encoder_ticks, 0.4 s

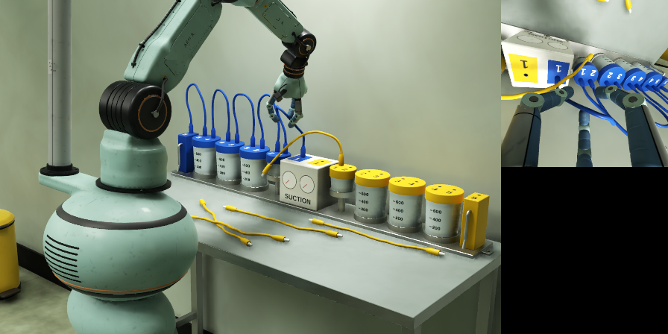R joints 1 33 86 25 48 -91, 608 67 260, 19 31 -93, 23 91 35, 38, tips 0 -27 147, 23 13 146, -23 13 146. Torso joints 315. Base. Camera -983 -1177 676, 73 63 -27, 66 -75 0
2061,2429,3022,2334,2593,1008,38,0,-27,147,23,13,146,-23,13,146,315,0,0,2048

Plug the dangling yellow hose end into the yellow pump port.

2037,2408,3234,2540,2382,825,38,0,-27,146,23,14,147,-24,14,146,315,0,0,2048
